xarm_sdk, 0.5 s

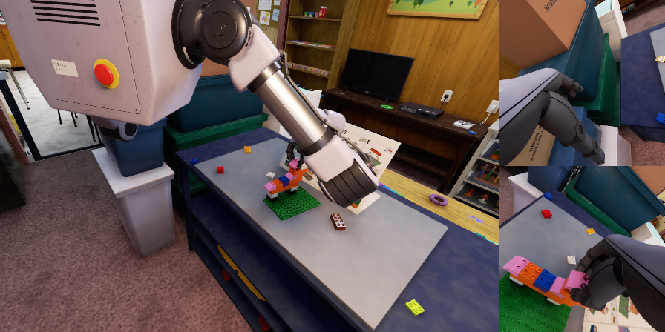R 393 -359 166, 0 0 -100, 68 73 0, 25, tips 15 26 124, 22 66 125, 5 66 125, -12 42 56, -28 40 51. L 470 275 352, 0 0 -100, -100 0 0, 96, tips 15 12 123, 26 -105 124, 5 -106 125, -16 -106 122, -40 -102 103. Base. Camera -426 -396 642, 82 22 -53, 29 -96 5
right.set_servo_cartesian([393.3, -359.1, 165.9, 179.9, 0.3, 137.1])
right.set_gripper_position(224)
right.move_thumb(14.7, 26.0, 123.7)
right.move_index(22.2, 66.2, 125.3)
right.move_middle(5.0, 66.5, 124.8)
right.move_ring(-11.7, 42.1, 56.0)
right.move_little(-27.6, 39.6, 50.9)
left.set_servo_cartesian([469.8, 274.8, 352.2, -180.0, 0.0, -90.0])
left.set_gripper_position(850)
left.move_thumb(15.0, 12.0, 123.1)
left.move_index(25.9, -105.4, 124.4)
left.move_middle(5.0, -106.2, 125.3)
left.move_ring(-16.1, -106.3, 121.7)
left.move_little(-39.7, -102.0, 103.2)
base.move(0.0, 0.0, 0.0)

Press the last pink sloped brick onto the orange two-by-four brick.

right.set_servo_cartesian([393.4, -359.0, 163.2, 179.9, 0.1, 137.2])
right.set_gripper_position(95)
right.move_thumb(19.2, 59.1, 110.6)
right.move_index(20.7, 47.8, 119.0)
right.move_middle(5.0, 49.5, 117.7)
right.move_ring(-11.5, 41.3, 56.4)
right.move_little(-27.3, 39.3, 51.7)
left.set_servo_cartesian([469.8, 274.9, 352.3, -180.0, 0.0, -90.0])
base.move(0.0, 0.1, 0.0)
